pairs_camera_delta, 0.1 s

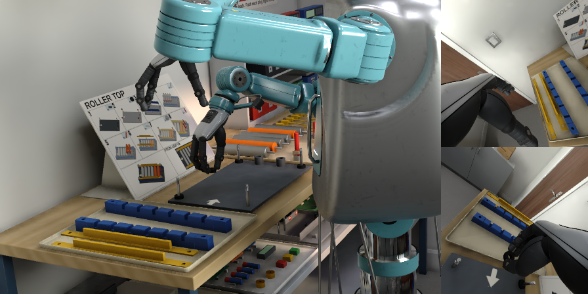R -23 47 1792, 7 96 27, -73 23 -64, 18, tips 15 29 124, 21 63 125, 4 61 125. L -92 -89 1457, 8 96 26, 98 -3 -18, 96, tips 15 12 123, 21 -106 124, 4 -106 125. Base. Camera 623, -8 -96 -26

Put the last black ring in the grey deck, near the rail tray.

R: position x=+51 y=+1 z=-12 rotation rx=-1.2 ry=-11.9 rz=-3.6 grip=-4 thumb thumb_x=+0 thumb_y=+3 thumb_z=-1 index index_x=+0 index_y=-2 index_z=-1 middle middle_x=+1 middle_y=+0 middle_z=+0 | L: position x=+0 y=+0 z=+0 rotation rx=-0.1 ry=+0.0 rz=+0.0 | base forward=+0 left=+0 turn_left=+0.0
